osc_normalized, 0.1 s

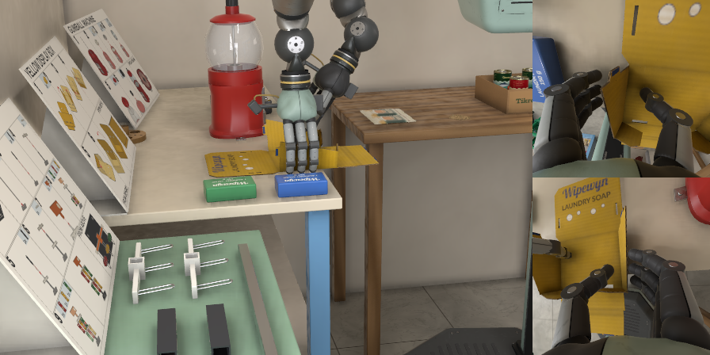R 447 -95 54, 54 26 -80, 17 -97 -20, 21, tips 0 -20 145, 23 19 146, 0 18 146, -23 20 146. L 464 82 22, -1 8 -100, 18 -98 -8, 55, tips 0 37 145, 23 -36 147, 0 -36 147, -23 -36 147. Base. Camera 456 1525 460, 5 -95 -31, -100 -4 -3

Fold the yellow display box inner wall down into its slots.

[-0.097, -0.027, 0.022, 0.078, 0.076, 0.033, 0.48, 0.000, 0.000, 0.000, 0.000, 0.000, 0.000, 0.000, 0.000, 0.000, 0.000, 0.000, 0.000, 0.000, 0.000, 0.000, 0.000, 0.000, 0.000, 0.05, 0.000, 0.000, 0.000, 0.000, 0.000, 0.000, 0.000, 0.000, 0.000, 0.000, 0.000, 0.000, 0.000, 0.000, 0.000]
